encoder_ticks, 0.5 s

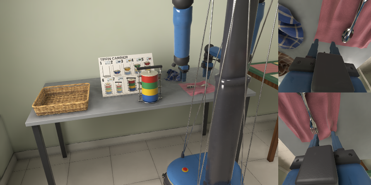R joints -11 -3 97 2 -94 -77, 413 -140 71, 0 4 -100, 100 -2 0, 44. L joints -25 9 80 0 -90 -65, 454 39 57, 0 0 -100, -100 1 0, 42. Torso joints 806. Base. Camera -1108 702 715, 89 -17 -42, -21 -98 -4
1920,2019,3152,2074,977,1169,44,1760,2155,2963,2046,1028,1308,42,806,0,0,2048

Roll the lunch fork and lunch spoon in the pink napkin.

1933,2064,3115,2051,966,1147,44,1760,2156,2962,2046,1027,1307,42,806,0,0,2048
